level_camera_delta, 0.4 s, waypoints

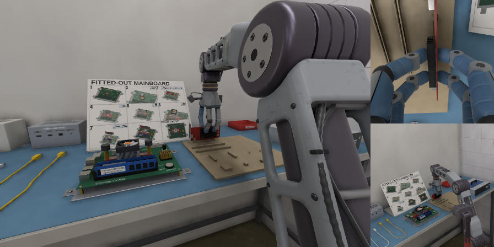R 97 148 578, 0 100 1, -31 -1 95, 7, tips 19 -11 146, 18 12 146, -18 12 146, -18 -11 146. Base. Head -19 12. Camera 214, 0 22 98, 100 0 0

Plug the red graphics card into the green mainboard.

R498473498500500500493t500519490i500471484m500471483r500529484 B500500500 E500500
